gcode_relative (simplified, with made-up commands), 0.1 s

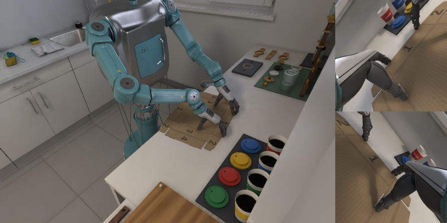R 566 -83 16, -4 -1 -100, 95 31 -4, 96, tips 15 -12 123, 21 106 124, 5 109 125. L 543 108 16, -4 1 -100, -100 7 4, 96, tips 15 12 123, 21 -106 124, 5 -108 125. Base. Camera 902 -749 743, -52 57 -63, 78 63 -7

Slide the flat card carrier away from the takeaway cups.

T1 G91 G1 X-12.6 Y-3.2 Z-0.1 A0.0 B0.0 C-1.8 S96.0
T2 G91 G1 X-7.4 Y-2.4 Z-0.1 A0.0 B0.0 C-1.5 S96.0
